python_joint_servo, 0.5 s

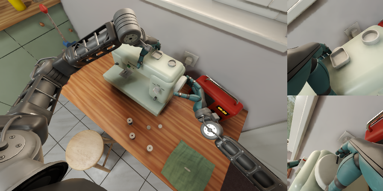R joints 68 38 -96 102 -59 -20 -137, 555 72 220, 1 100 1, 100 -1 -7, 96, tips 15 -13 123, 21 105 124, 4 106 126, -12 106 122. L joints 54 54 -39 113 53 -90 40, 562 270 271, -1 0 -100, -100 2 1, 96, tips 15 34 109, 21 -122 114, 4 -119 118, -13 -119 114. Torso joints 463. Camera 211 39 688, 37 28 -89, 60 -80 0
right.servo_j([1.189, 0.664, -1.670, 1.786, -1.030, -0.343, -2.388])
right.gripper.move(0.096)
right.move_thumb(0.015, -0.013, 0.123)
right.move_index(0.021, 0.105, 0.124)
right.move_middle(0.004, 0.106, 0.126)
right.move_ring(-0.012, 0.106, 0.122)
left.servo_j([0.948, 0.939, -0.674, 1.976, 0.923, -1.566, 0.706])
left.gripper.move(0.096)
left.move_thumb(0.015, 0.034, 0.109)
left.move_index(0.021, -0.122, 0.114)
left.move_middle(0.004, -0.119, 0.118)
left.move_ring(-0.013, -0.119, 0.114)
torso.move(0.463)

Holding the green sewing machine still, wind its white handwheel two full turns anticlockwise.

right.servo_j([1.739, 0.568, -2.121, 1.800, -0.075, -0.063, -2.228])
right.move_thumb(0.015, -0.012, 0.124)
left.servo_j([0.928, 0.948, -0.678, 1.987, 0.907, -1.542, 0.713])
left.move_thumb(0.015, 0.028, 0.113)
left.move_index(0.021, -0.118, 0.116)
left.move_middle(0.004, -0.116, 0.119)
left.move_ring(-0.013, -0.118, 0.115)
